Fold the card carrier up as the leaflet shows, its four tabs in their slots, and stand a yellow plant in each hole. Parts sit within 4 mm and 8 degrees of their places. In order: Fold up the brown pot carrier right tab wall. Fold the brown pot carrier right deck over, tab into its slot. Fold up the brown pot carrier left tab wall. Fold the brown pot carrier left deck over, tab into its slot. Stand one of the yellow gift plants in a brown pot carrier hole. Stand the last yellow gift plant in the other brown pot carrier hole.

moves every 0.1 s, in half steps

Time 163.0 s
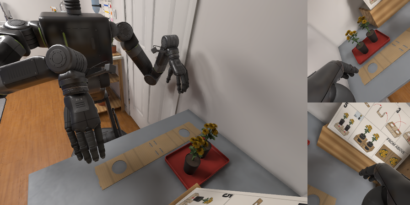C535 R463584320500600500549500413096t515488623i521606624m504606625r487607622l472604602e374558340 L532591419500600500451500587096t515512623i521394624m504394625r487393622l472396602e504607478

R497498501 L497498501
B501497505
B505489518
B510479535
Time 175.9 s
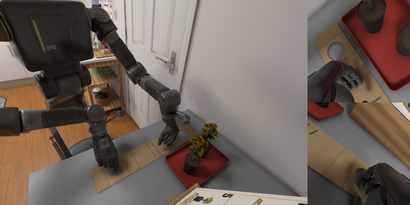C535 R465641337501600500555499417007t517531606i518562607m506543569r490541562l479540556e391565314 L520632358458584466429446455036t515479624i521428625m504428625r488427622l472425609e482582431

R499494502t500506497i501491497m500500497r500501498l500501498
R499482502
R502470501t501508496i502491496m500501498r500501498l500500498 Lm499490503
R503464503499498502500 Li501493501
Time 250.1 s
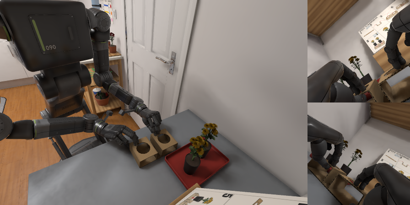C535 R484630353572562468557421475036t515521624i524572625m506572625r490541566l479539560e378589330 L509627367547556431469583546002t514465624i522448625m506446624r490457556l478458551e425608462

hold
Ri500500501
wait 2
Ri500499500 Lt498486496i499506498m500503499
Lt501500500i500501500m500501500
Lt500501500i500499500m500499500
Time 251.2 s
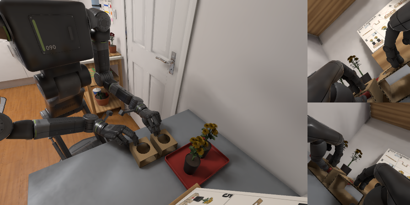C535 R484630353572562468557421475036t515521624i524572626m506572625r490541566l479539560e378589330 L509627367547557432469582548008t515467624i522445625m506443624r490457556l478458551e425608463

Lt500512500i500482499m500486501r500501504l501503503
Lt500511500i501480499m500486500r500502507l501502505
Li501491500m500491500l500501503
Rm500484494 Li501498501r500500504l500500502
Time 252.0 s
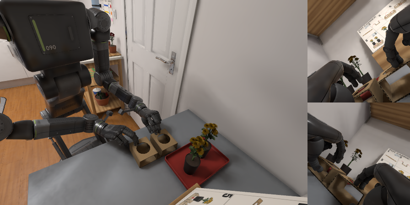C535 R484630353571562468557422475036t515521624i524572625m507572624r490541566l479539560e378589330 L509627368547557432469582548038t514480624i523427625m506428625r490459565l478461558e425608464

R496494499 L477494549r500501501e473494548
R493470506m498483495 L483482560e484490564
R487444518m498487496 L501464565e509488578
R486442520i500501500m499499500 L512460552
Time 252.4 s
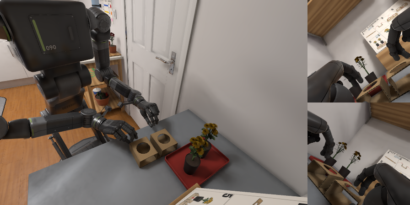C535 R482623355570564468558423474028t515521624i524571625m506556620r490541566l479539560e377588328 L506622381547557433469582548038t514480624i523427625m506428625r490460566l479461559e422606476

R491464512m500512504 L511476528
Rm501514504
Rm501511503
hold
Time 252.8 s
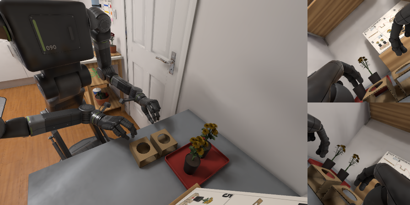C535 R482620356570564468559423474035t515522624i524572625m506570625r490541566l479539560e376587327 L507621383546557432469582548038t514480624i523427625m506428625r490460566l479461559e424605481

Rm500502501
hold
R502500501
hold
R502500501
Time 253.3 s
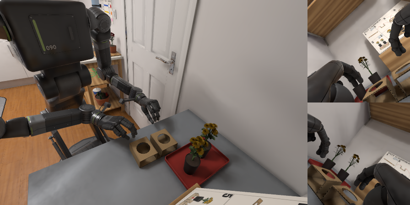C535 R482620356570564468559423474036t515521624i524572625m506572625r490541566l479539560e377587327 L507621383546557432469582548038t514480624i523427625m506428625r490460566l479461559e424605481

hold
hold
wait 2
Le482502480
Le469504464
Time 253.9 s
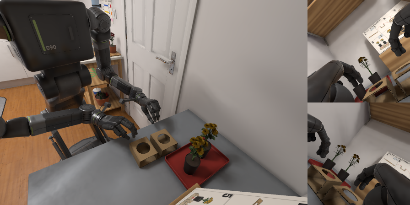C535 R482620356570564468559423474036t515521624i524572625m506572625r490541566l479539560e377587327 L507621383546557432469582548038t514480624i523427625m506428625r490460566l479461559e423605480

Le461504455
Le465504452
R496498499 L504496500499500502500t501503500i500497500m500496500e471502452
R470492499 L526486504500496511500t501508500i500492500m500491500e511504487
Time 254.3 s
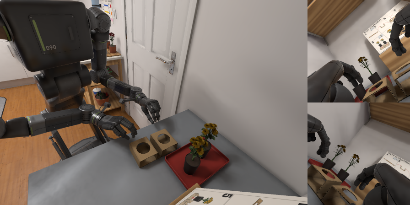C535 R481620356570564468559423474036t515521624i524572625m506572625r490541566l479539560e377587327 L508620383546557432468582548041t515481624i523425625m506426625r490460566l479461559e416606470

R442486501 L553472507500492522500t500514500i500486500m500486500e554504521
R421482504 L571460510499490525500t500517500i500483500m500483500e562506507
R410478506500498500500 L584452511497488531500e554508465
R400478504 L591452509499486536500e551508434
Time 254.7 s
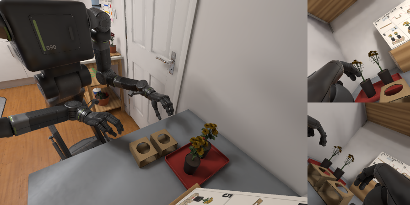C535 R465616357570564469559423474036t515521624i524572625m506572625r490541566l479539560e366586323 L522612385539565434450575544076t515498624i523408626m506408625r490460566l479461559e426607469

R394476502 L594454506499484540500e556504415
R405478502501500498500 L593456504499482540500
R444486502 L587464497498482540500
L582470488498484538500
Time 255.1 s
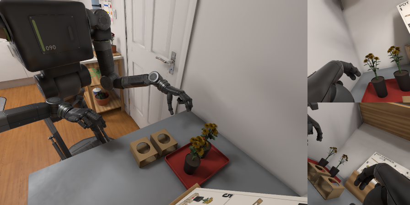C535 R449613358570564469558423474036t515521624i524572625m506572625r490541566l479539560e352583319 L540605385527573437427558536078t515500624i523407625m506407625r490460566l479461559e439607452

L573480477498484538500
L567486466500484539500e570470435
L558494454500484539500e573468455
L552498447498484538500e575466471
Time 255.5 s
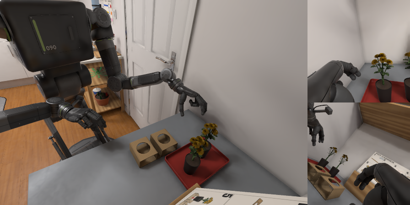C535 R450613358570564469558423474036t515521624i524572625m506572625r490541566l479539560e352583319 L552603377513578439411537528078t515500624i523407625m506407625r490460566l479461559e453601439

L548504443498484538500e573464477
L546506441498484538500e573460477
L544510440499486536500e573454477
L538508446499486532500e565452480
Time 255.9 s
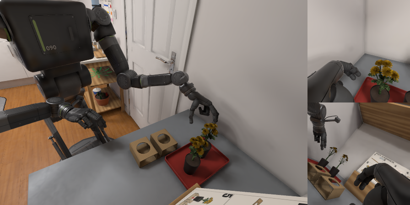C535 R450613358570564469558423474036t515521624i524572625m506572625r490541566l479539560e352583319 L561605365499579438402513518078t515500624i523407625m506407625r490460566l479461559e468593434

L523504468499492519500e539468487
Le515488495
hold
hold
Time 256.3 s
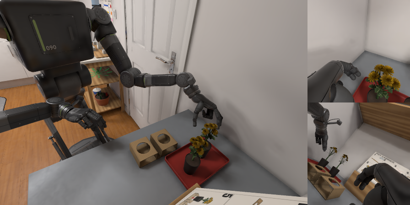C535 R450613358570564469558423474036t515521624i524572625m506572625r490541566l479539560e352583319 L563606363496578438401507515078t515500624i523407625m506407625r490460566l479461559e474589433

hold
L498498499
hold
L496496500
L496496500
hold
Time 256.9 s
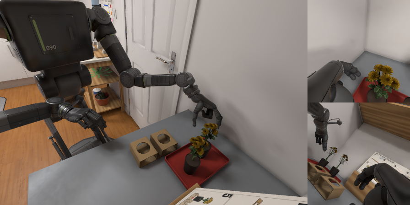C535 R450613358570564469558423474036t515521624i524572625m506572625r490541566l479539560e352583319 L562605363496578438401507515078t515500624i523407625m506407625r490460566l479461559e473589433

hold
L499528476500498500500e512496509
L499558452e523490513
L498572444e528486511
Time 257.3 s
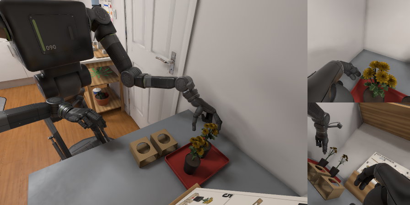C535 R450613358570564469558423474036t515521624i524572625m506572625r490541566l479539560e352583319 L562611358496579438401507515078t515500624i523407625m506407625r490460566l479461559e475588434

L499560452500500500500e526484504
L498546465e522484500
L497532475e514486492
L499516487e505492493
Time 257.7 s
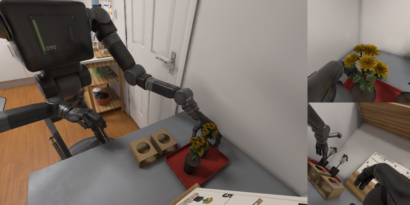C535 R450613358570564469558423474036t515521624i524572625m506572625r490541566l479539560e352583319 L562621350496579439401507515078t515500624i523407625m506407625r490460566l479461559e479585434

L498504495
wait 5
L499498502
hold
hold
Lt500494500i500505500m500505500
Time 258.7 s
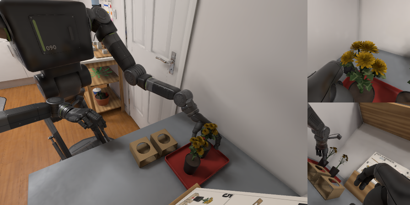C535 R450613358570564469558423474036t515521624i524572625m506572625r490541566l479539560e352583319 L562622350496579438401507515078t515500624i523407625m506407625r490460566l479461559e479585434

hold
Lt500494500m500505500
Lt500495500i500505500m500505500
Lt500495500i500505500m500505500
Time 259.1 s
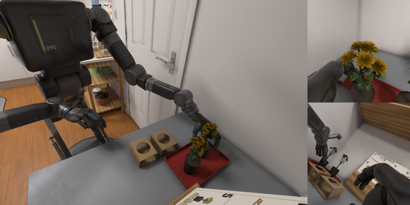C535 R450613358570564469558423474036t515521624i524572625m506572625r490541566l479539560e352583319 L562622350496579438401507515064t515492624i523414625m506414625r490460566l479461559e479585434

Lt500495500i500505500m500505500
Lt500495500i500505500m500505500
Lt500495500i500505500m500505500
Lt500496500i500505500m500505500
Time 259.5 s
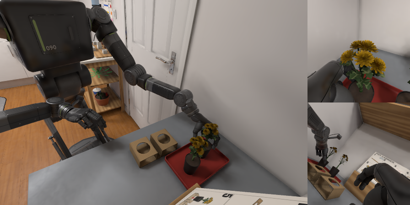C535 R450613358570564469558423474036t515521624i524572625m506572625r490541566l479539560e352583319 L562622350496579438401507515053t515488624i523419625m506420625r490460566l479461559e479585434

Lt500501500i500505500m500505500
Lt500498500i500501500m500501500
Lt500492500i500502500m500501500r500499499l500500499
Lt501486499i500503500m500502499r500500497l500500497
Lm500504499l501500497
Lt501488498i500507499m500507498r500500497
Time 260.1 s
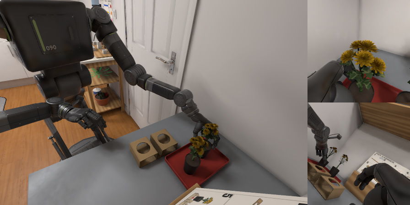C535 R450613358570564469558423474036t515521624i524572625m506572625r490541566l479539560e352583319 L562622350496579438401507515051t515486624i524420626m506420625r490460564l479461557e479585434

Lr500500497l501499498
Lm500507499l500500498
Lt501488499r500500497l500500498
Lt501487499r500500497l500500498
L499490502
L499452502r500499497l500499498e509496510
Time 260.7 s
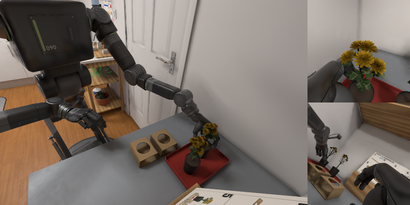C535 R450613358570564469558423474036t515521624i524572625m506572625r490541566l479539560e352583319 L562622350496579438401507515051t515487624i524421625m506421625r490460559l479460553e479585434

L497414503e523492528
R497498501 L483402506e524496539
L462422511e507510537
L436452516r499499499l500499499
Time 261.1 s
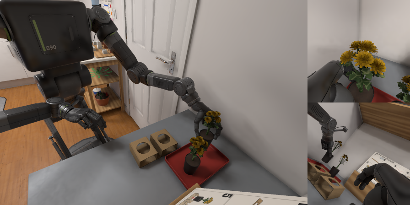C535 R450613357570564469558423474036t515521624i524572625m506572625r490541566l479539560e352583319 L560608350497579438401507515051t515487624i524421625m506421625r490459557l479460552e482585440

L417476520
L410492523
L409496521r500498499
L407498518
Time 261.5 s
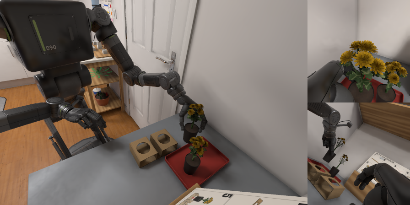C535 R450613358570564469558423474036t515521624i524572625m506572625r490541566l479539560e352583319 L542603355497579438401507515051t515487624i524421625m506421625r490458556l478459551e473594447

L404500515e451534528
L405500507e466524534
L406500500e470518529
L409500491e473514515
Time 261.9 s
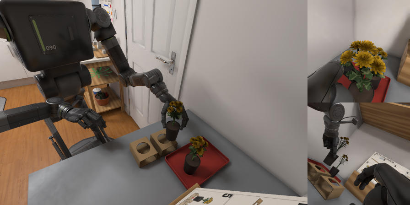C535 R450613358570564469558423474036t515521624i524572625m506572625r490541566l479539560e352583319 L526603356497579438401507515051t515487624i524421625m506421625r490457556l478459551e465599453

L409498480e478510507
L412498468e486506497
L416502463e497500492
L427518466e505498498
